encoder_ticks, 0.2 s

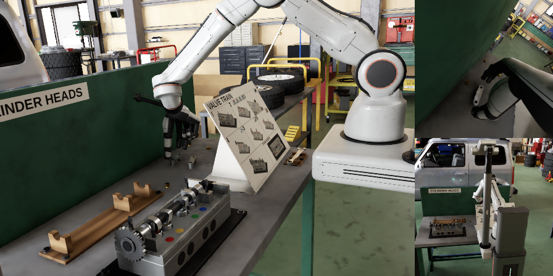R joints -13 44 90 -66 62 113, 719 11 52, 14 3 -99, 14 -99 -1, 94, tips 21 9 177, 34 124 178, 9 124 178, -14 57 94, -31 55 84. Torso joints 570. Base. Camera -13 1051 476, 47 -83 -29, -88 -48 -6
1902,2550,3071,1301,2756,3339,94,21,9,177,34,124,178,9,124,178,-14,57,94,-31,55,84,570,0,0,2048

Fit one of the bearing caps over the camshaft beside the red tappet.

1903,2565,3066,1297,2748,3350,94,21,8,176,34,124,178,9,124,178,-14,57,94,-30,55,84,570,0,0,2048
